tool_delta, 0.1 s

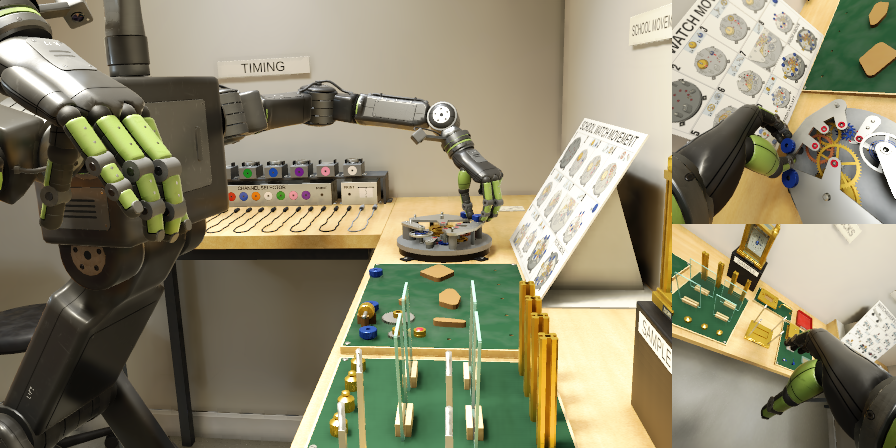R -178 90 472, 0 100 0, 93 0 -36, 96, tips 15 -12 123, 21 106 124, 4 106 125, -13 107 122, -28 104 102. L 286 279 1299, 0 100 0, -63 0 77, 24, tips 14 -27 124, 24 -66 126, 7 -66 126, -10 -43 56, -22 -42 51. Base. Camera 344, -1 21 98, 100 5 0

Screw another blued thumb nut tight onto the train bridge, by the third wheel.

R500500500500500500500 L500499499501500465501t500500500i499500500m500499500r500500503l500501501
